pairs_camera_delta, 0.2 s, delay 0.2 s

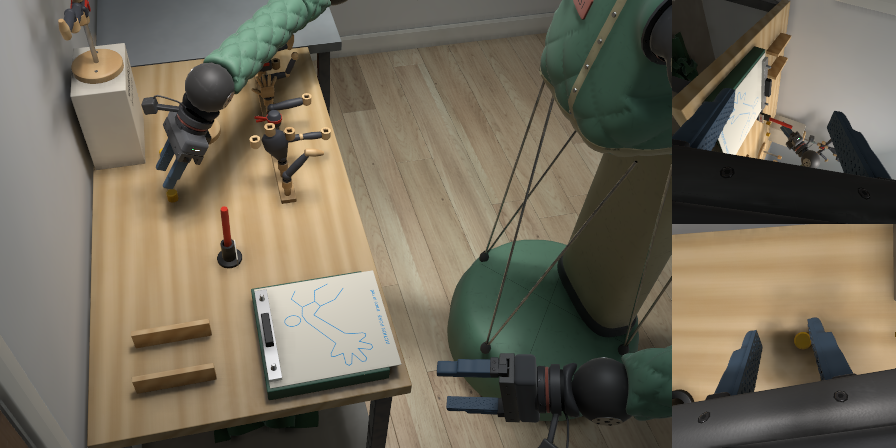R -332 -98 1387, -50 71 49, -40 -69 60, 44. L 164 234 1018, -95 4 30, -25 -67 -70, 88. Base. Camera 1071, 1 -66 -75

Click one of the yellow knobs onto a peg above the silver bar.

R: position x=-1 y=-7 z=+18 rotation rx=+0.1 ry=-0.7 rz=-0.1 | L: position x=+0 y=+1 z=+0 | base forward=+0 left=+0 turn_left=+0.0
